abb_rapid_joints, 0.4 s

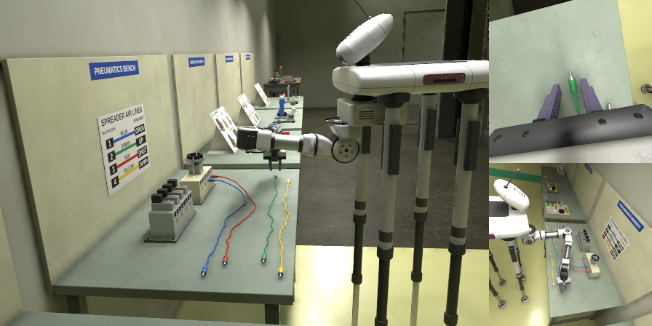R joints 0 97 94 117 -85 -60 -22, 462 -462 859, -4 -42 -91, -99 12 -1, 34. Torso joints 581. Base. Camera 622 1487 1420, 0 -97 -26, -100 2 -5
MoveAbsJ [-0.4,97.5,94.5,117.1,-85.1,-59.6,-22.3], vmax, fine, tool0;
g_MoveTo 33.6;
Set_torso [580.5];
Set_base [0.0,0.0,0.0];

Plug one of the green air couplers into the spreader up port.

MoveAbsJ [-0.2,96.9,95.0,117.0,-84.4,-59.2,-22.3], vmax, fine, tool0;
Set_base [0.2,-0.1,0.0];
